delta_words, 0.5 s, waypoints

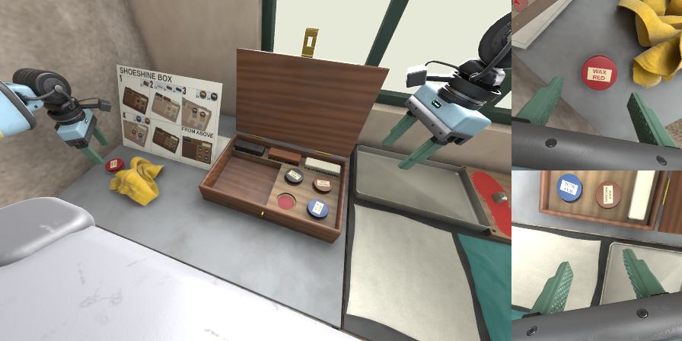R 301 283 290, -24 97 -1, -2 1 100, 61. L -486 419 432, 1 100 2, 30 1 -95, 78. Base. Head 20 50. Camera 504, 0 77 64, 100 0 0

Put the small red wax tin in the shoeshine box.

R right 0 L right 7 down 59 near 1 ccw 1 tipleft 1 B500500500
